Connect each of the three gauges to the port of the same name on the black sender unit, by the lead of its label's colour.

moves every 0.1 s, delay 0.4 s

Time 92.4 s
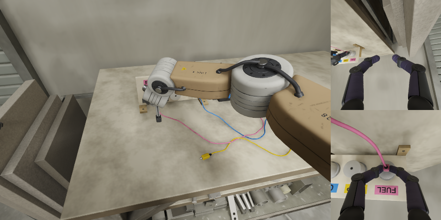C540 R489606390490566574401500487008t500489644i500513644e544542317 L390573322512565575401501515029t500523646i500478647e359538223 E489540

hold
hold
hold
hold
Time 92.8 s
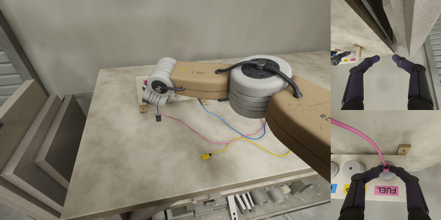C540 R489606391490566574401500487008t500489644i500513644e543542317 L390573322512565575401501515029t500523646i500478647e359538223 E489540

hold
R500498506
R500498507
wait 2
R501498502
R502498497
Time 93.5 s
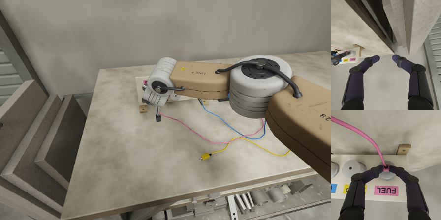C540 R489606391490566574401500487008t500488644i500513644e543542317 L390573322512565575401501515029t500523646i500478647e359538223 E489540

R502498497
R502498497
hold
Rt500528484i500460474
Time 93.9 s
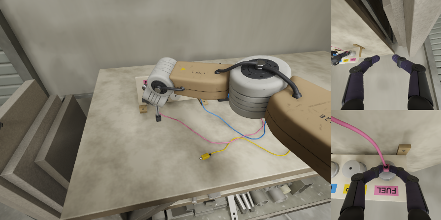C540 R489606391490566574401500487008t500488644i500513645e543542317 L390573322512565575401501515029t500523646i500478647e359538223 E489540

Rt500520490i500471484
Rt500507497i500489496
Rt500499500i500501500
Rt500497500i500503500
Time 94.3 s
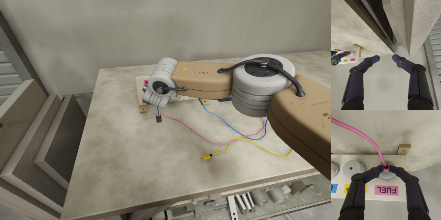C540 R490606390490566575401500487008t500489644i500513645e545542316 L391573321512565575401501515029t500523646i500478647e360538221 E489540

Rt500496500i500504500
Rt500489500i500510500
Rt500489501
Rt500492501i500507501
hold
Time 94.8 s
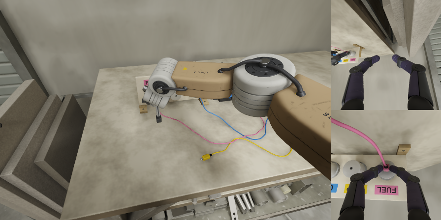C540 R490606390490566575401500487014t500485645i500516646e545542316 L391573321512565575401501515029t500523646i500478647e360538221 E489540

hold
hold
hold
R502497498
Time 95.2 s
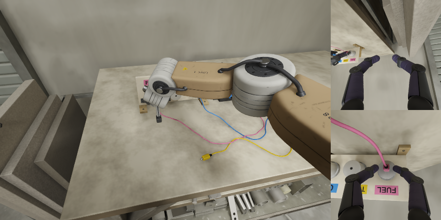C540 R490606390490566575401500487033t500475646i500524646e545542316 L391573321512565575401501515029t500523646i500478647e360538221 E489540

R503492494500498500500e504493500
R504486489500496500500e510488503
R506480483500493500500e520483504
R508476479499490500500
R510476478498486500500
R512478479498483499500
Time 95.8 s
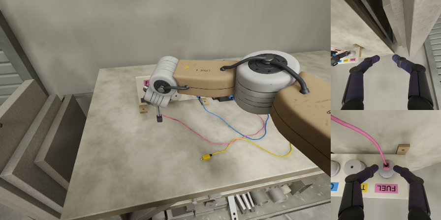C540 R490605389489566574401500486035t500474646i500525647e546540317 L391573321512565575401501515029t500523646i500478647e360538221 E489540

R513483483498482499500
R512489486498482499500
R513494488498482499500
R515498488498482499500
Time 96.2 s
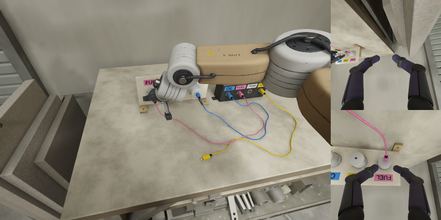C540 R493595380476567571405500468035t500474646i500525647e559532319 L391573321512565575401501515029t500523646i500478647e360538221 E489540

R517499487498481499500
R519500485499481499500
R521501483499482500500
R524502480499482500500e535503489
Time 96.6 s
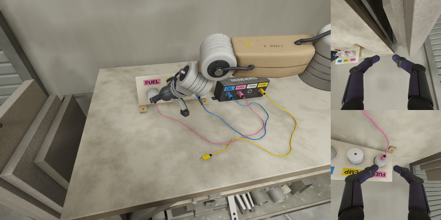C540 R497591374460569560417500445035t500474646i500525647e575529319 L390573321512565575401501515029t500523646i500478647e359538221 E489540

R526502477499482499500
R528502475499481499500
R530503474499482500500
R532504471499482499500
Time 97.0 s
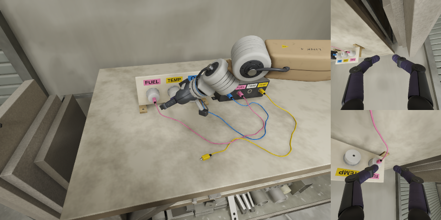C540 R505592367446570546435500424035t500474646i500525647e591531316 L390573321512565575401501515029t500523646i500478647e359538221 E489540

R533505469499482499500
R535505468499482499500
R535508468500482499500
R533512468500481498500
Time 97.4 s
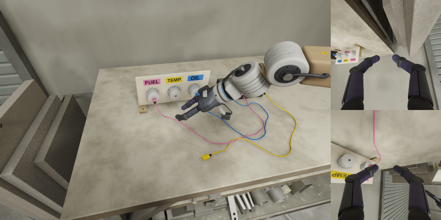C540 R517593356437571530458500409035t500474646i500525647e607532309 L390573321512565575401501515029t500523646i500478647e359538221 E489540

R528515472499482498500
R523518478499484498500
R517520484499486498500e500501500
R511519490500489498500
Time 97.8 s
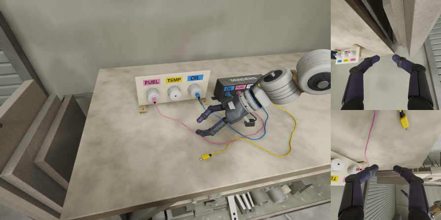C540 R531597342432572512483501401035t500474646i500525647e620535299 L390573322512565575401501515029t500523646i500478647e359538221 E489540

R506516495500492499500
R503513497500494499500
R501506498
R500502499500499500500
